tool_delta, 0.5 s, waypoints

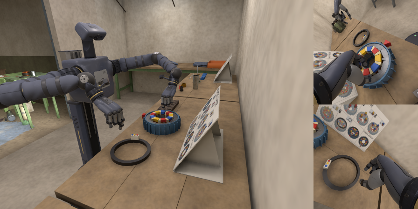R -190 338 635, 0 100 0, 93 0 -37, 18, tips 15 23 124, 15 70 126, 7 44 74, -10 41 66, -21 39 59. L 48 394 977, 0 100 -1, 55 1 84, 20, tips 15 -23 124, 15 -72 125, 6 -44 74, -10 -41 65, -21 -39 59. Base. Camera 505, -1 36 93, 100 4 0

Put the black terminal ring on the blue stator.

R490493486500500500499t500501500i500499500m500500500r500500499l500500499 L500489483500500499496t500497500i500504500m500500500r500501500l500501500 B500500500
